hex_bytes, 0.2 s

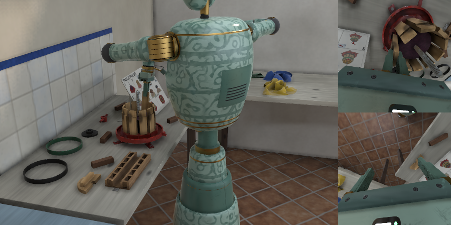R 279 493 2124, 0 100 0, -90 0 -44, 110. L -139 603 1895, -11 98 -14, -28 -17 -94, 10. Base. Camera 821, -1 35 94, 100 2 0

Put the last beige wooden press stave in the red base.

80080080080080080000080B7F5870800800800FFF800800800
